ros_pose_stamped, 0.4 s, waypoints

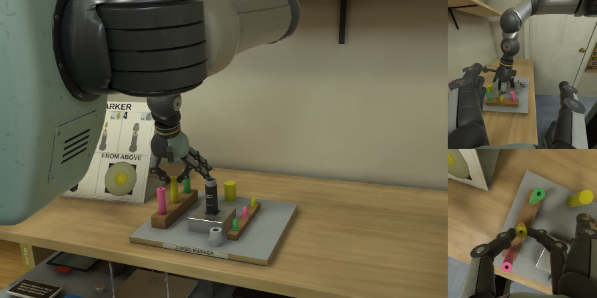R 610 -55 117, 35 8 -93, 32 -95 4, 14, tips 0 -18 144, 23 92 138, 0 13 146, -23 92 138. L 494 151 310, -6 -100 -7, -99 7 -13, 126, tips 0 76 145, 23 -74 147, 0 -74 147, -23 -74 147. Camera -404 -415 519, 93 21 -29, 21 -98 -3
right_pose: {position: {x: 0.6103, y: -0.0549, z: 0.1169}, orientation: {x: -0.970, y: -0.161, z: -0.183, w: 0.010}}
right_gripper: {position: 0.0135}
right_thumb: {thumb_x: 0.0000, thumb_y: -0.0182, thumb_z: 0.1440}
right_index: {index_x: 0.0230, index_y: 0.0918, index_z: 0.1378}
right_middle: {middle_x: 0.0000, middle_y: 0.0130, middle_z: 0.1456}
right_ring: {ring_x: -0.0230, ring_y: 0.0918, ring_z: 0.1378}
left_pose: {position: {x: 0.4940, y: 0.1505, z: 0.3102}, orientation: {x: 0.467, y: -0.562, z: 0.499, w: 0.465}}
left_gripper: {position: 0.1261}
left_thumb: {thumb_x: 0.0000, thumb_y: 0.0758, thumb_z: 0.1449}
left_index: {index_x: 0.0230, index_y: -0.0741, index_z: 0.1465}
left_middle: {middle_x: 0.0000, middle_y: -0.0741, middle_z: 0.1465}
left_ring: {ring_x: -0.0230, ring_y: -0.0741, ring_z: 0.1465}

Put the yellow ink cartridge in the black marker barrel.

right_pose: {position: {x: 0.6050, y: -0.0646, z: 0.1622}, orientation: {x: -0.970, y: -0.161, z: -0.183, w: 0.014}}
right_gripper: {position: 0.0004}
right_thumb: {thumb_x: 0.0000, thumb_y: -0.0052, thumb_z: 0.1390}
right_index: {index_x: 0.0230, index_y: 0.0817, index_z: 0.1437}
right_middle: {middle_x: 0.0000, middle_y: -0.0069, middle_z: 0.1366}
right_ring: {ring_x: -0.0230, ring_y: 0.0817, ring_z: 0.1437}
left_pose: {position: {x: 0.4938, y: 0.1503, z: 0.3102}, orientation: {x: 0.468, y: -0.563, z: 0.498, w: 0.465}}
